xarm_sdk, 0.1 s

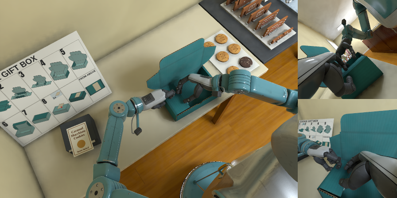R 450 24 82, 0 67 -74, 100 0 0, 29, tips 15 24 124, 21 69 125, 5 68 126. L 473 74 55, 0 -59 -81, 1 81 -59, 12, tips 17 -28 106, 17 -66 108, 7 -44 66. Base. Camera 162 284 900, 38 -16 -91, -50 -86 -6
right.set_servo_cartesian([449.7, 23.7, 81.8, -179.9, -41.8, 89.8])
right.set_gripper_position(260)
right.move_thumb(15.2, 24.5, 124.4)
right.move_index(20.9, 69.2, 125.2)
right.move_middle(4.6, 68.5, 125.5)
left.set_servo_cartesian([473.3, 74.3, 55.0, -143.9, 0.1, 179.5])
left.set_gripper_position(104)
left.move_thumb(17.3, -28.1, 105.5)
left.move_index(17.4, -65.7, 107.6)
left.move_middle(6.5, -43.8, 65.8)
base.move(0.0, 0.0, 0.0)

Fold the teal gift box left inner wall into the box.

right.set_servo_cartesian([449.0, 24.4, 79.2, -180.0, -41.8, 89.8])
right.set_gripper_position(263)
right.move_thumb(15.2, 24.2, 124.8)
right.move_index(20.9, 69.7, 125.7)
right.move_middle(4.1, 69.2, 125.7)
left.set_servo_cartesian([473.2, 74.5, 53.9, -143.9, 0.1, 179.6])
left.set_gripper_position(91)
left.move_thumb(17.4, -29.3, 105.7)
left.move_index(17.6, -64.0, 106.8)
left.move_middle(6.5, -43.8, 67.3)
base.move(0.0, 0.1, 0.0)
